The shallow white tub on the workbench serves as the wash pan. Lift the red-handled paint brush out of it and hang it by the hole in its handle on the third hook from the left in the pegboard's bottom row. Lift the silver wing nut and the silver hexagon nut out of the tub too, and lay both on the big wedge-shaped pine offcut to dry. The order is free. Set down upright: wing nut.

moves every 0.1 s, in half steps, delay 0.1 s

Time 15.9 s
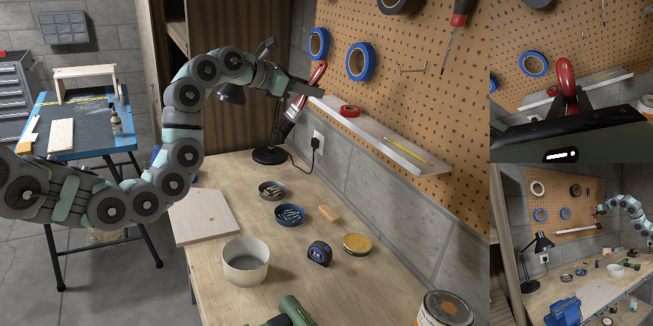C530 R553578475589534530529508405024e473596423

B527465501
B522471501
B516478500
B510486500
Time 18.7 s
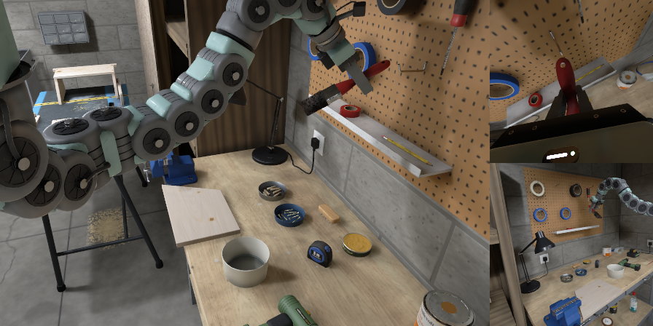C530 R573572468564575517510514401024e487551435

hold
hold
hold
R512496502
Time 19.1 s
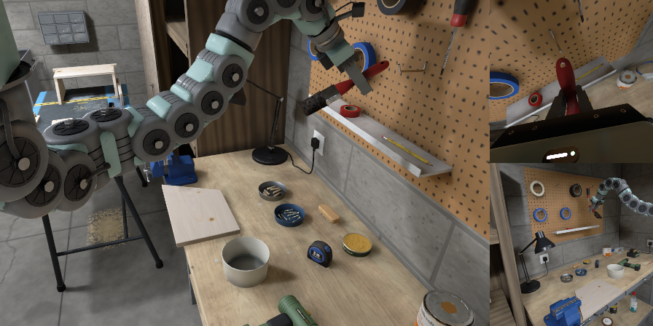C530 R572572468564575517510514401024e487551435

R524492504
R528488504
R528484504
R526490502
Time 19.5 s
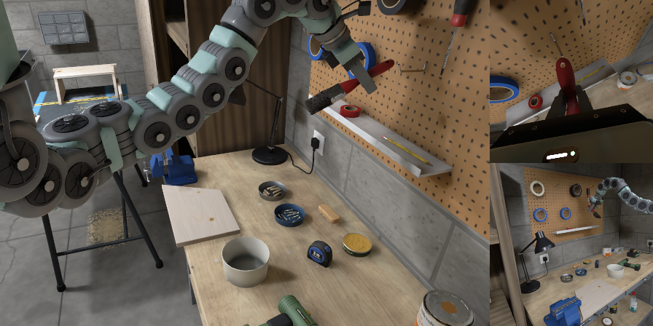C530 R576571468564575517510513401024e489547436

R524490500
hold
R504494500
hold
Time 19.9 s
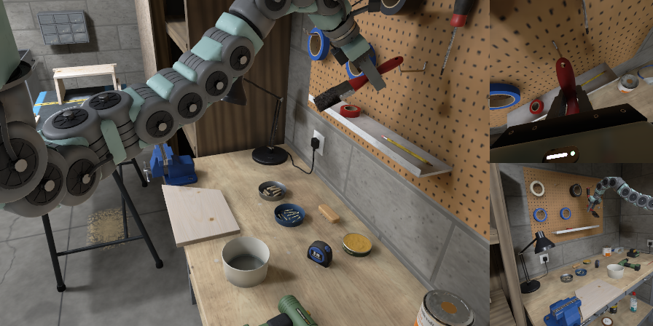C530 R580570469564575517510514401024e491542435

hold
hold
hold
R500498500
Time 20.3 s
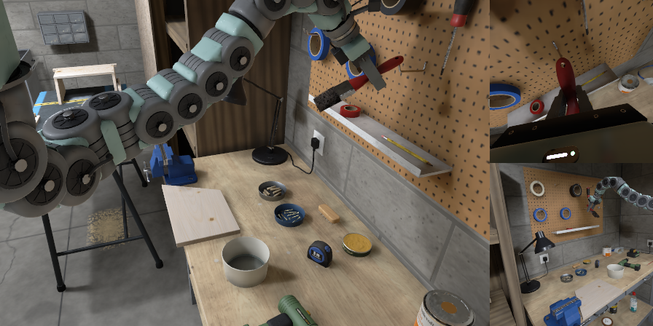C530 R580570469564575517510514401024e491543435

hold
hold
R500498498
hold
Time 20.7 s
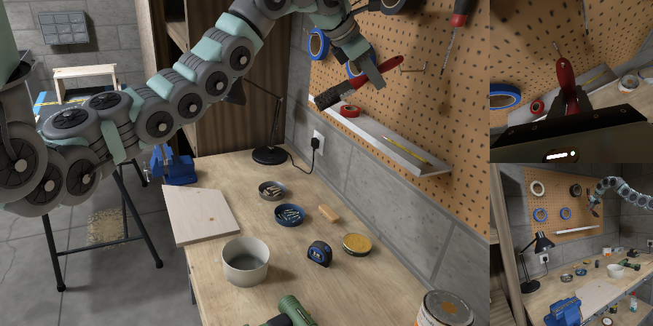C530 R580569469564575517510514401024e491542435

hold
R504506502
R508512502
R510514502
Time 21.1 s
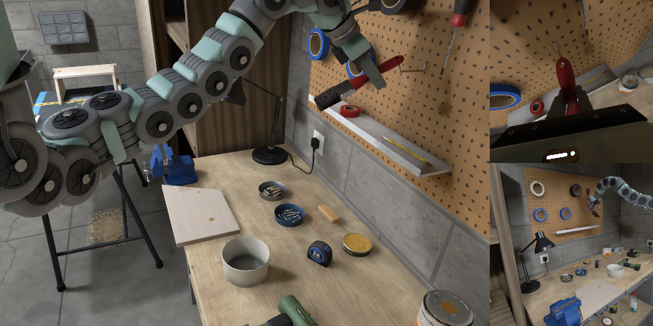C530 R581570469564575517510514401024e491542435

R508514502
R506514504
R506514502
R506512502
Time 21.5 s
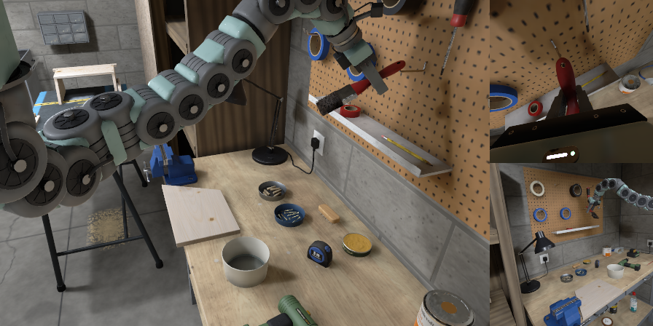C530 R582573469564575517510514401024e492544435

R506512502500498498500e514528496
R510510502502496490500
R514510500502494480500
R516510500502492474500
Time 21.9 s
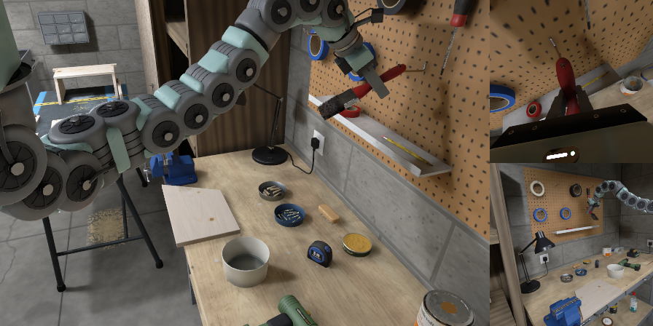C530 R584576470567571519512514402024e494555433

R518508500503492470500
R520508500502494470500
R520506502502494470500
R518506502502494472500
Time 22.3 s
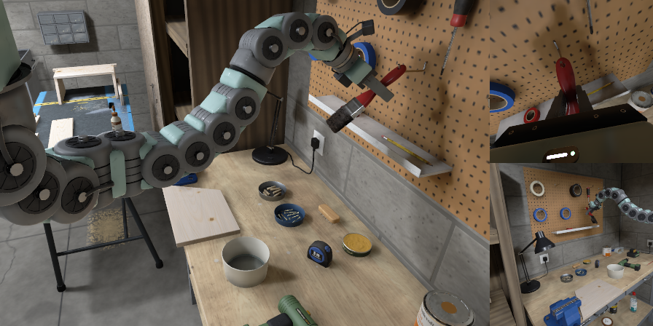C530 R587577470578558523519513403024e494569430

R516502502502492472500
R518502502502494472500
R518502502502494472500
R518500502500496472500
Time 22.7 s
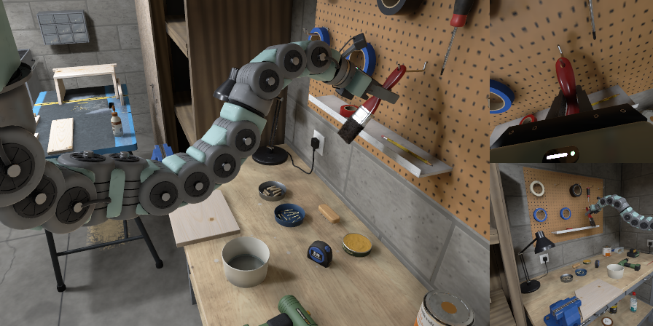C530 R591578470588539528526509404024e494587423

R520500500500496470500
R520498502500496470500
R518496500500496470500
R516498500500496474500
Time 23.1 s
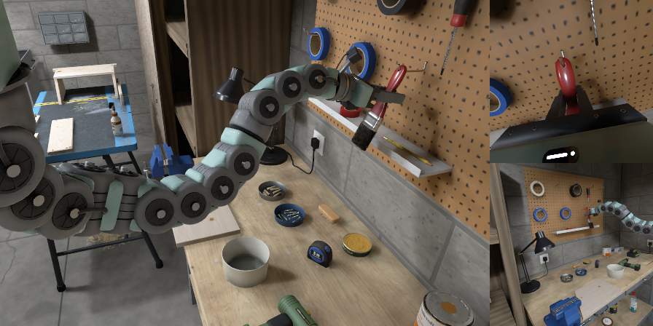C530 R595578470593522530530504405024e494596419

R512498502500498482500
R510498504502498490500
R510498504
R510502502
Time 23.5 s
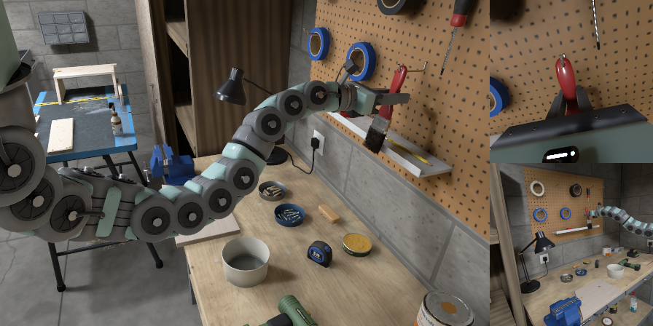C530 R598578471594509532532500405024e494602417

R508502502
R506502502
hold
hold
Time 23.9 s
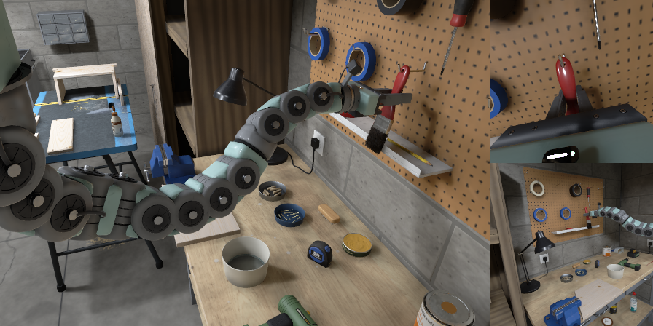C530 R600578471594509532532500405024e494602417

hold
hold
hold
R500502500
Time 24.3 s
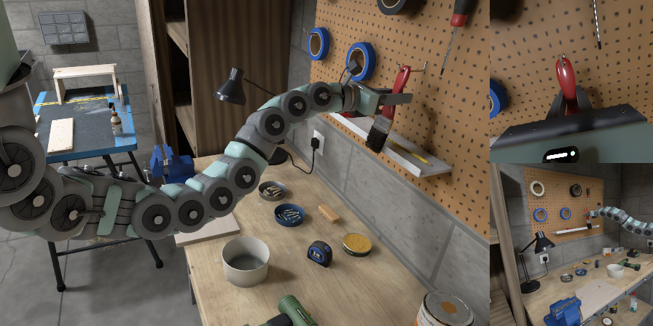C530 R600578471594509532532500405024e494602417

hold
hold
R500502500498500500518
hold
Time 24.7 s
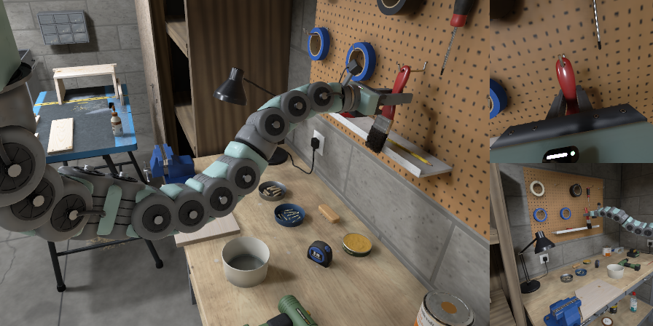C530 R600578471594509532532500405024e494602417

R500502500500500500500
hold
hold
hold
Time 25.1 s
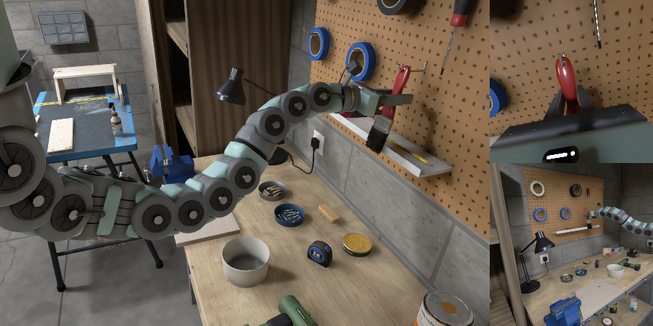C530 R600578471594509532532500405034e494602417

hold
hold
hold
hold
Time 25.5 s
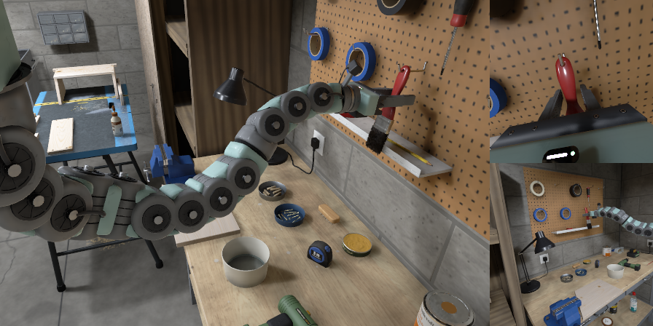C530 R600578471594509532532500405042e494602417

R476498492
R450496483
R424500475498500502500
R412508473496500504500
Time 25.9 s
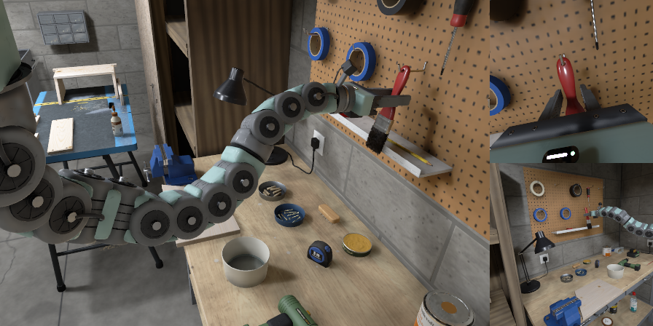C530 R595578469594509532532500405042e493604415

R410532473492498510500
R414560477486496518500
R418574479482494524500
R420582479482494526500
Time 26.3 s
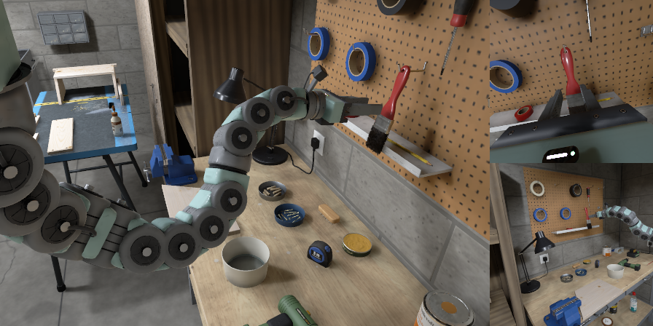C530 R576584464593517533534497406042e487611406

R420580481482494526500e481508470
R420584481480494526500e485502466
R420584481480494524500e493494460
R420584481482494524500e499488454
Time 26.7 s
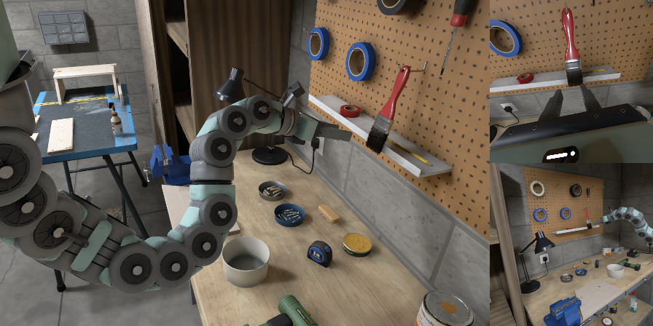C530 R559601460587536534539491409042e483613399

R422590481482494526500e503484454
R422588483484494524500e503482458
R424588481484494524500e503482460
R424588483484492524500e503482464
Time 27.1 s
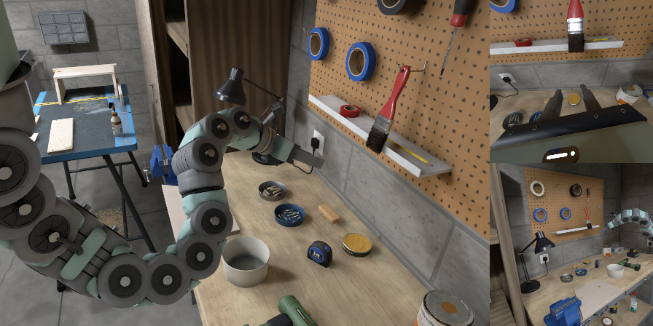C530 R542618456579553532545487412042e482612388

R424592483484490526500e502488470
R424594481484490526497e498498476
R424594481482488528500e500500480
R426592483482486530493e502504486
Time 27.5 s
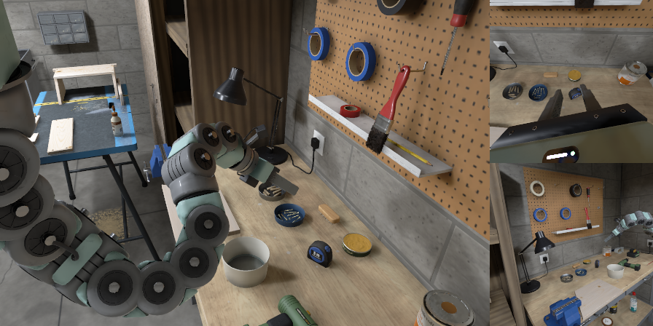C530 R527637452567568530553485416042e482610381

R430588485481486532500e504504490
R432584487483486534490e506504494
R438580487483486534500
R442576487483484534496
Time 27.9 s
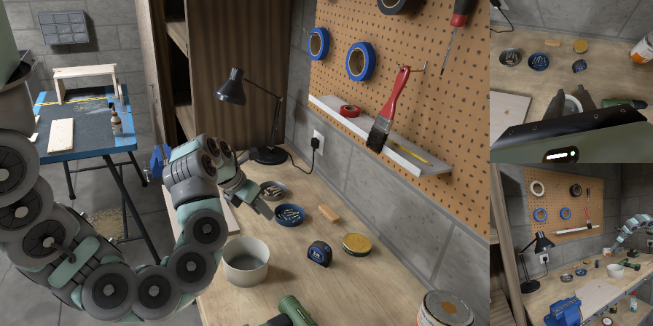C530 R512655449548584526564487424032e482611379

R442574487483484532500e504524508
R444572487483484532496e504520508
R446576489483484530500
R454578491486486526500
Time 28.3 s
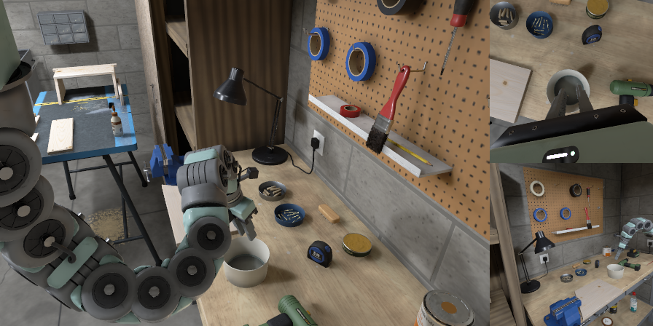C530 R500672447525595519574494433024e482616380

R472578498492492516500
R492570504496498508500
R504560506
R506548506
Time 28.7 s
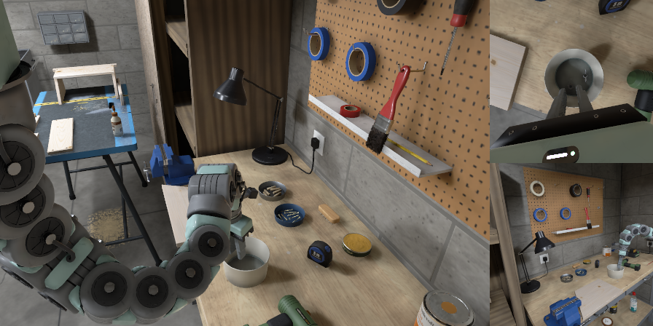C530 R494690446510599513578500438024e480625383

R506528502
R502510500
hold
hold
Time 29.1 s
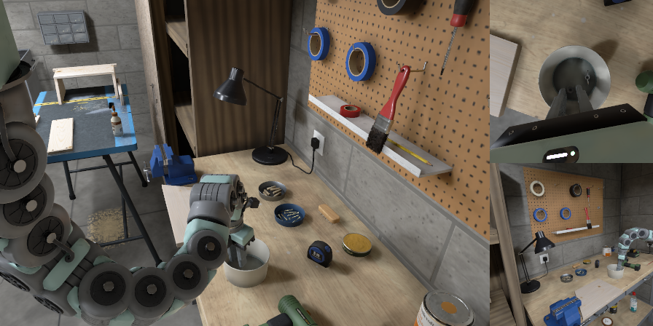C530 R495695447510599513578500438024e479627383

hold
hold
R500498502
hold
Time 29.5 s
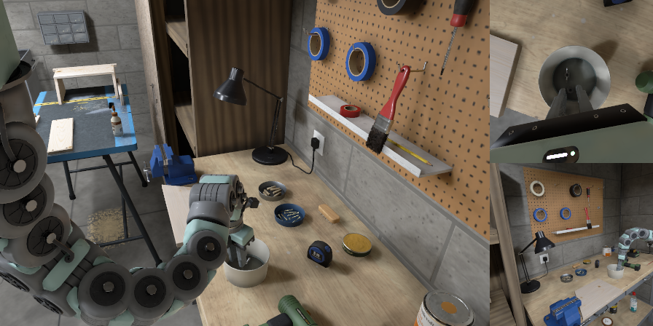C530 R495695447511599513578500438024e479627383

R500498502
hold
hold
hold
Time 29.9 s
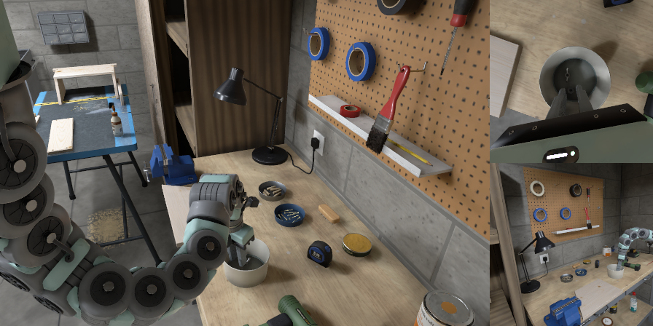C530 R495694447511599513578500438024e479627383

R494518500500504500500
R490534502500508500500
R492540504
R500536506
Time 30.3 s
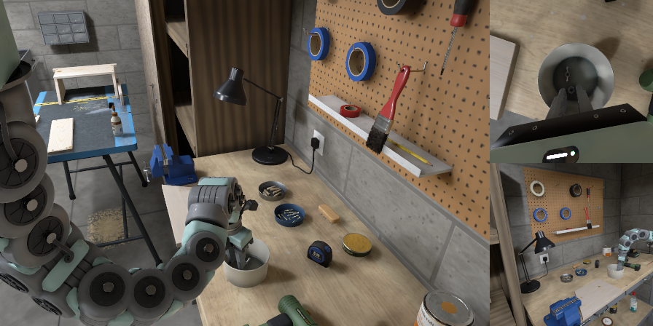C530 R493698447511599513577500436024e477629384

R502532504
R502528502
R502516502
hold
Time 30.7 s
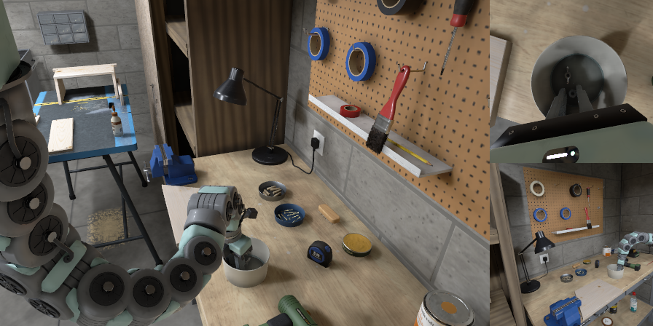C530 R494705448511599513576500435024e476633385

R502500500
hold
hold
hold
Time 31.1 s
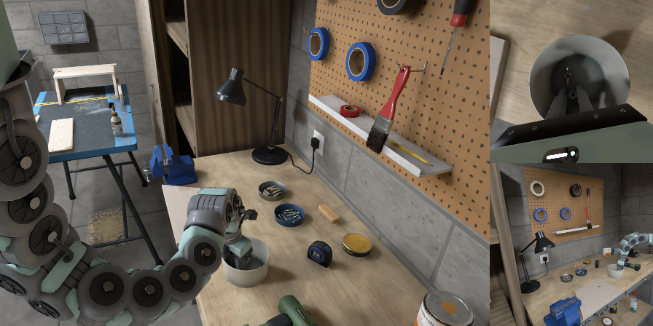C530 R494706448511599513576500435024e475633385

R500500500500502500476
hold
hold
hold
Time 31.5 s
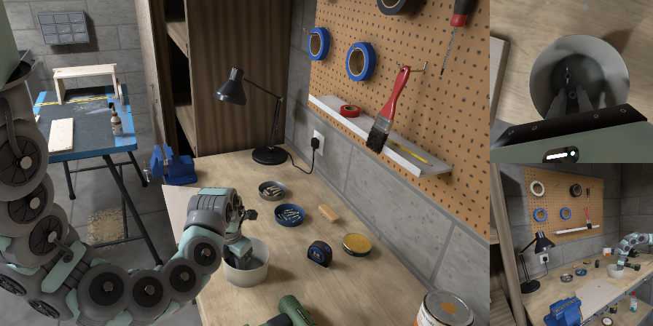C530 R494706448511599513576500434024e475633385

hold
hold
hold
hold
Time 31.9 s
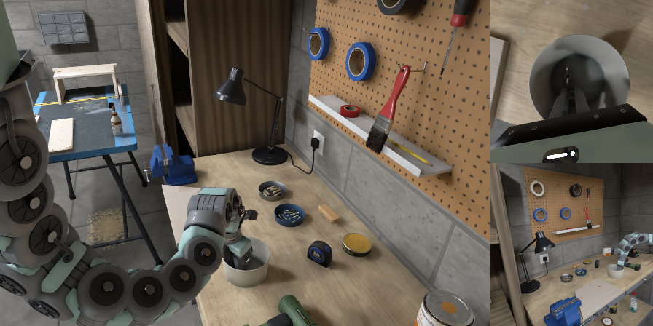C530 R494706448511599513576500434016e475633385

R498476496
R496448494
R496418492e522452492
R496402494
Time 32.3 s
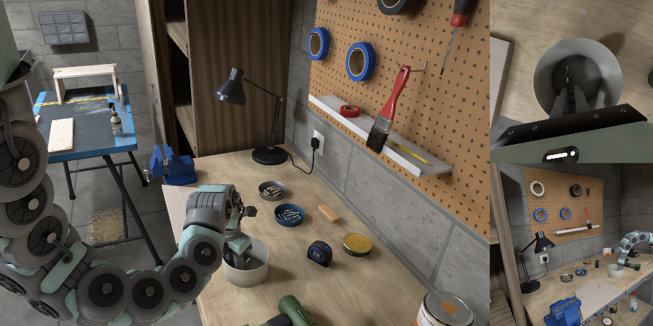C530 R493701448512598514576500435016e476631384

R488404514500494502500
R471424538498488502500e511454544
R453458569498482502500e493466570
R442484591498478500500e475480588
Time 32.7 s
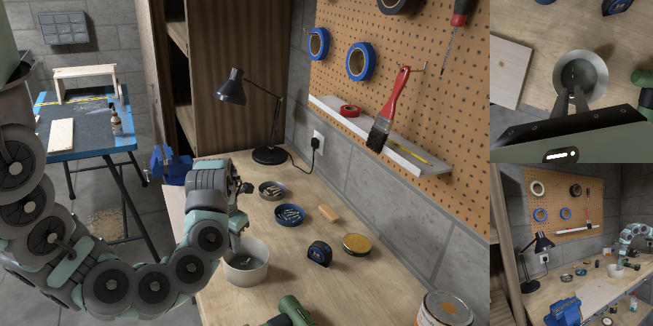C530 R490682450511598514578500438016e480620386

R436502599500476500500
R438504599500476498500
R440510599502478498500
R440520597502478498500
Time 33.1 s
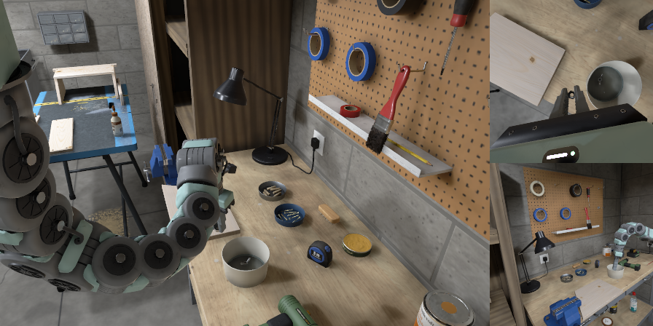C530 R478681470508599514587500451016e473619406

R445542587502482498500
R449558581502486498500
R455566571502490498500
R465564559502494496500
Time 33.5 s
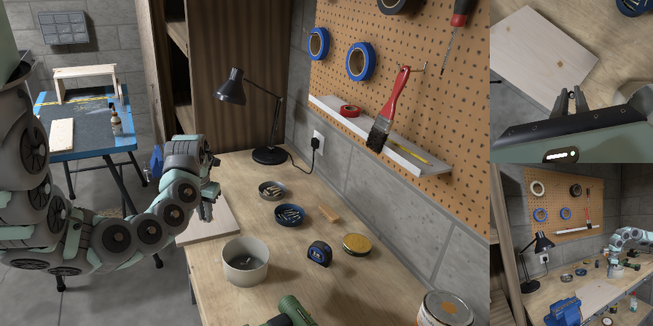C530 R467689488505599515593501463016e459623423

R479558536
R490546514
R500524504504498498500
hold
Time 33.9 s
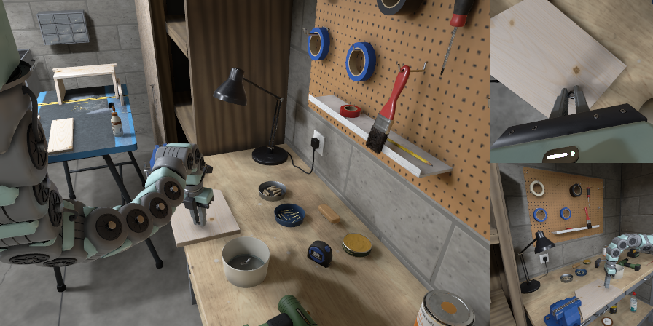C530 R461702497506599516594500466016e449628431

R502502500500500500500
hold
hold
R500500498500500500510
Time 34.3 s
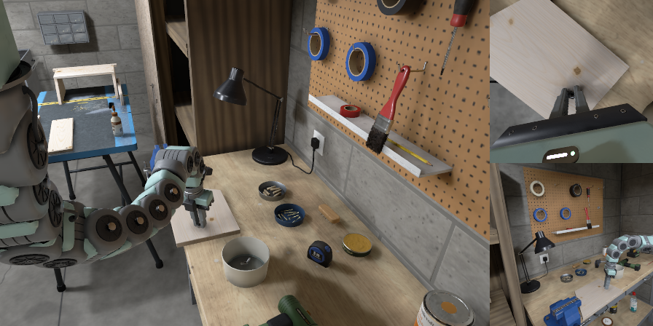C530 R461702497506599516594500466016e449628431

hold
hold
hold
hold
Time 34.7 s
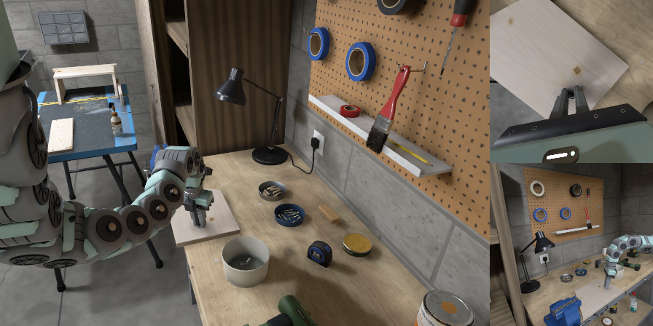C530 R461702497506598516594500466018e449628430

hold
hold
hold
R500476496
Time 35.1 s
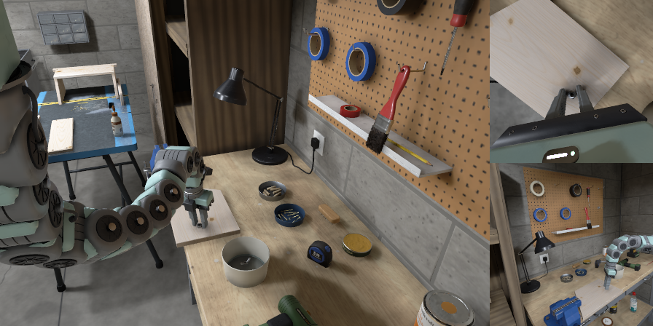C530 R461702497506598516594500466026e449628430

R502452490502502500500
R512436480512506496500
R521438468522510494500e561476415
R527446456528514492500e566480395
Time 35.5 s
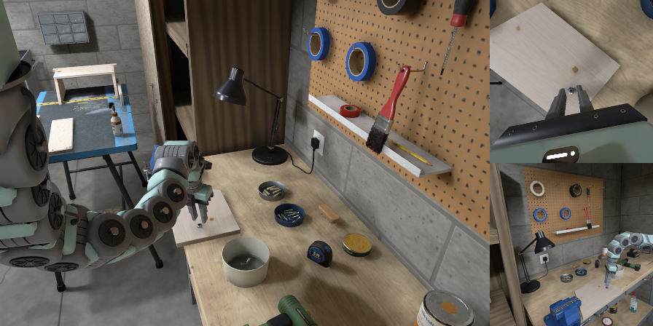C530 R462694495508598520593500464026e454626425

R527456454530514493500e556498391
R527464452532514495500e540524393
R533462453532516495500e526530392
R539460447532520493500
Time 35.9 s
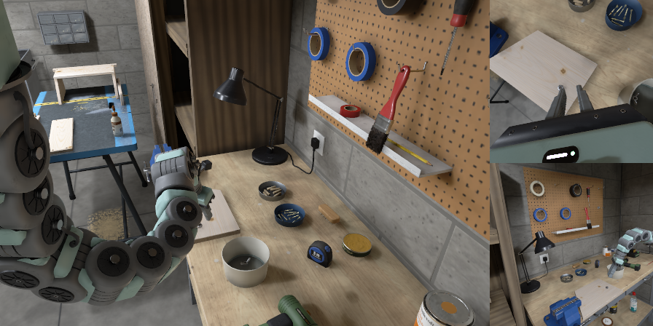C530 R468684486517591539589502455026e465625403

R543460439530524493497
R547474421518528496500
R552488409506532498500
R556502407494534500500
